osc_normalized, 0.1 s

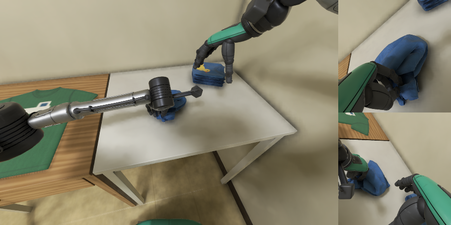R 543 -131 201, -1 0 -100, 73 68 0, 96, tips 15 -12 123, 21 106 124, 4 106 125, -13 107 122, -28 104 102. L 527 28 18, 0 0 -100, -97 -23 0, 0, tips 19 -50 120, 31 -57 125, 4 -55 124, -12 -52 122, -28 -54 109. Base. Head 0 34. Camera 185 0 406, 68 0 -74, 0 -100 0

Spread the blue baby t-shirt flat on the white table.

[0.000, 0.000, 0.000, 0.000, 0.000, 0.000, -1.00, 0.000, 0.000, 0.000, 0.000, 0.000, 0.000, 0.000, 0.000, 0.000, 0.000, 0.000, 0.000, 0.000, 0.000, 0.000, 0.003, 0.000, 0.041, 0.000, 0.000, 0.000, 1.00, 0.000, 0.000, 0.000, 0.000, 0.000, 0.000, 0.000, 0.000, 0.000, 0.000, 0.000, 0.000, 0.000, 0.000, 0.000, 0.000, 0.000, 0.000, 0.000, 0.000]
